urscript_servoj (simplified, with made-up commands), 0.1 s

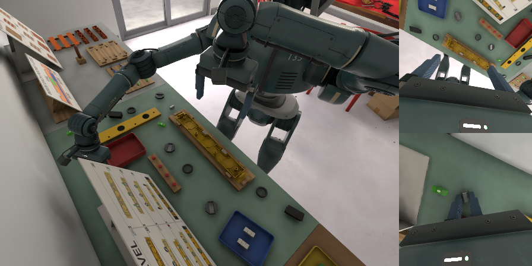R joints 75 39 -77 49 -99 70 -8, 643 -366 25, 24 8 -97, 28 -96 0, 19. L joints 125 5 -92 74 -57 101 -109, 415 -35 358, 0 0 -100, 0 -100 0, 110. Torso joints 367. Base. Camera 776 105 707, -56 -30 -77, -52 85 5
right: servoj([1.3010, 0.6805, -1.3453, 0.8533, -1.7245, 1.2214, -0.1353])
right: rq_move(211)
left: servoj([2.1808, 0.0892, -1.6020, 1.2863, -0.9898, 1.7550, -1.8974])
left: rq_move(0)
set_torso([0.367])
set_base([0.000, 0.000, 0.0000])

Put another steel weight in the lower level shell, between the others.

right: rq_move(241)
